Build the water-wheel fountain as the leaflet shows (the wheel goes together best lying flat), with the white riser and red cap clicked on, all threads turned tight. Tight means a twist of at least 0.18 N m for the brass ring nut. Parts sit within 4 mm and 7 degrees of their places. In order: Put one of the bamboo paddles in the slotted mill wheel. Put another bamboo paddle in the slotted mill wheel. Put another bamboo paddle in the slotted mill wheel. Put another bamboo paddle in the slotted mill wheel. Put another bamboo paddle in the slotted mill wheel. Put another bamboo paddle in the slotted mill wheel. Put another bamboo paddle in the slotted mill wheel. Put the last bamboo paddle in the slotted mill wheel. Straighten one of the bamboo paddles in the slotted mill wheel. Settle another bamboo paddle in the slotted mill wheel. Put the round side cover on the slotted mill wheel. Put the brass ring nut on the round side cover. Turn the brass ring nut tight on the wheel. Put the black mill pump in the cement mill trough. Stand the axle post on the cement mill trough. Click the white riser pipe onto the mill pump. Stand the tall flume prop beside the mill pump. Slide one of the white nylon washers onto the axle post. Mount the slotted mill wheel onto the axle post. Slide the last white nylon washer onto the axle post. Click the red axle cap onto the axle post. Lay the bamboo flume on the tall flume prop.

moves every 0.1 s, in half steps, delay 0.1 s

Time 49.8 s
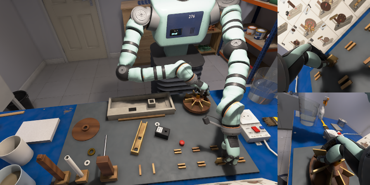C541 R576641407528590533577499436016t512525605i518554605m503554605e473606415 L573650319500600500493500600000t513467605i518455606m504454605e599580407

R498492499528502479500
R500492500526502478500
R500496500520502482500
R498502499515500489500
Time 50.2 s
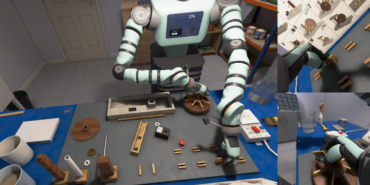C541 R576639407541578548576500435016t512525605i518554605m503554605e468605416 L573650319500600500493500600000t513467605i518455606m504454605e599580407

R500502500508500494500
hold
hold
Rt500504500i500497500m500497500
Rt500506500i500495500m500495500
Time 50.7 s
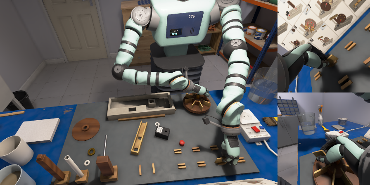C541 R576640407546572553576500435016t512525605i518554605m503554605e467606417 L573650319500600500493500600000t513467605i518455606m504454605e599580407

Rt500506500i500495500
Rt500505500i500495500m500495500
Rt500505500i500495500m500495500
Rt500505500i500494500m500495500
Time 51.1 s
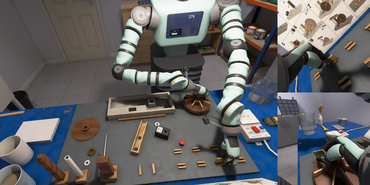C541 R576640407546572553576500435005t513531605i518548606m503549605e467606417 L573650319500600500493500600000t513467605i518455606m504454605e599580407

Rt500500499i500497500m500495500
Rt501506498i500497498m500499499
Rt501511496i500495497m501499498
Rt501514495i499494497m501499498
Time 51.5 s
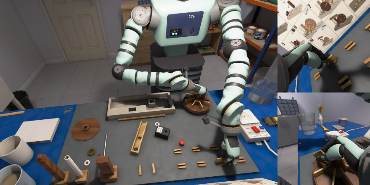C541 R576640407546572553576500435001t513531605i518545606m503545606e467606417 L573650319500600500493500600000t513467605i518455606m504454605e599580407

hold
Ri499493497m500497499
R502496501502502501500t501511496i500492497
hold
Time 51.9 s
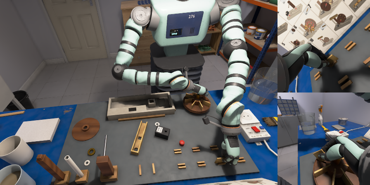C541 R576640407546572553576500435000t513534604i517546605m504546605e467606417 L573650319500600500493500600000t513467605i518455606m504454605e599580407

R500496503498498499500
R500486503
R502478504497500503500
R503476505488500511500
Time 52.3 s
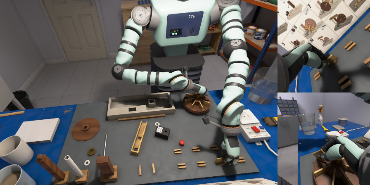C541 R576639407546572553576499435000t513534604i518546605m504545605e467605417 L573650319500600500493500600000t513467605i518455606m504454605e599580407

R505476507478500521500
R508482509466500529500
R511488512458500535500
R510492513457500537500
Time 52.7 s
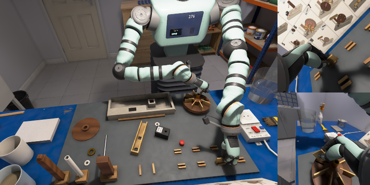C541 R577635407534585540576500435000t513534604i518546605m503546605e470602413 L573650319500600500493500600000t513467605i518455606m504454605e599580407

R511492512455500538500
R510488510459500537500
R508486509465500530500
R505484507479500519500
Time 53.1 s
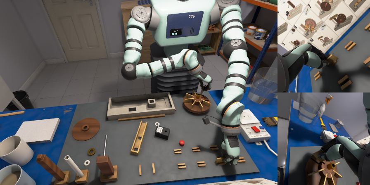C541 R578634408509599510576500435000t513534604i518546605m503546605e483599406 L573650319500600500493500600000t513467605i518455606m504454605e599580407

R501482506
R499486502
R499490502
R499492502
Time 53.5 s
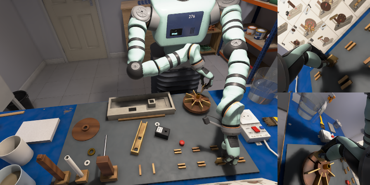C541 R578631409501600500576500435000t513534604i518546605m503546605e489596404 L573650319500600500493500600000t513467605i518455606m504454605e599580407

hold
hold
hold
R500504503490498497500
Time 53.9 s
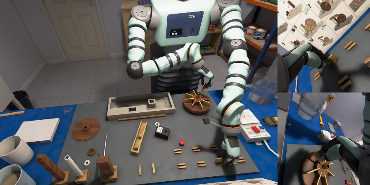C541 R578630409501600501576500435000t513534604i518546605m503546605e488596404 L573650319500600500493500600000t513467605i518455606m504454605e599580407

R499512504479498493500
R496518505476498491500
R496520505478498489500
R498518506487498494500
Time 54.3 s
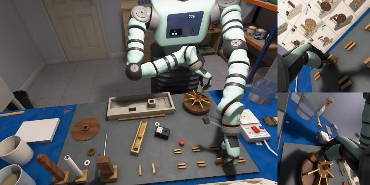C541 R578634408506599487576487437000t513534604i518546605m503546605e487600407 L573650319500600500493500600000t513467605i518455606m504454605e599580407

R499514504
R502508501
hold
hold
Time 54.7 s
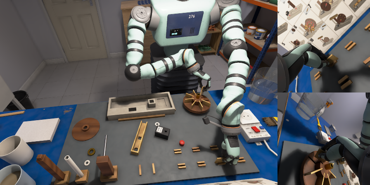C541 R578636409508598483577483438000t513534604i518546605m503546605e485602409 L573650319500600500493500600000t513467605i518455606m504454605e599580407

hold
R500490500504500495500
R498482499512500489500
R497482497524500481500m500496497
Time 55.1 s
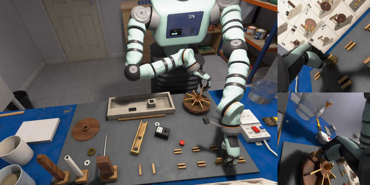C541 R578635409510598485576483437000t513534604i518546605m503546605e484602409 L573650319500600500493500600000t513467605i518455606m504454605e599580407

R495486496533500473500
R496488499529500474500
R497492500520500482500
R500496500510500490500
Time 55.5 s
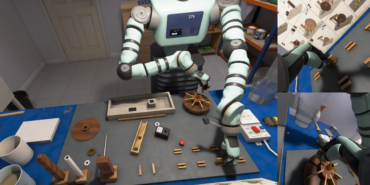C541 R577633408527596505573483434000t513534604i518546605m503546605e476600409 L573650319500600500493500600000t513467605i518455606m504454605e599580407

R500496500504500495500
hold
R500498503
hold
Lt503489496
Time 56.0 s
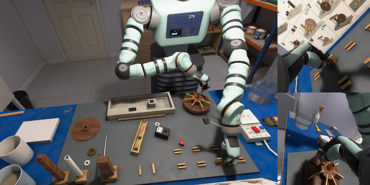C541 R577633408530595509573483433000t513534604i518546605m503546605e473600410 L573650319500600500493500600000t513467605i518455606m504454605e599580407

R502498501502500501500
R502500501506498502500
R502504501512496505500
R502508501518494510500
R503508503522490511500e511462470
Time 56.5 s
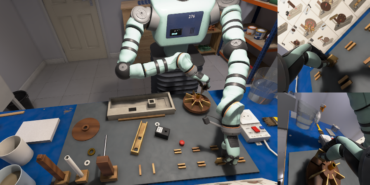C541 R577633408528595514574488434000t513534604i518546605m503546605e474599409 L573650319500600500493500600000t514467605i518455606m504454605e599580407

R503508503519492508500
R502508501512496505500
R500508503
R499508502
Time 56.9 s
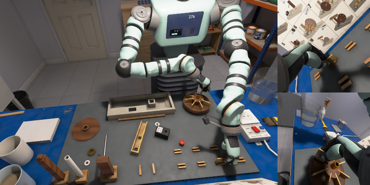C541 R577636409521594528578501437000t513534604i518546605m503546605e476594405 L573650319500600500493500600000t514467605i518455606m504454605e600580406

hold
hold
R500498503
hold
R500500503
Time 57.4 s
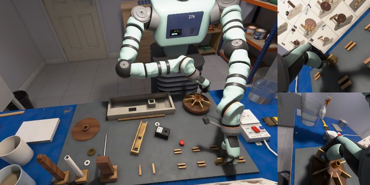C541 R577637409521594528578501437000t513534604i518546605m503546605e476594405 L573650319500600500493500600000t514467605i518455606m504454605e600580406

R502508501
R500518500
R497520497
R495520496
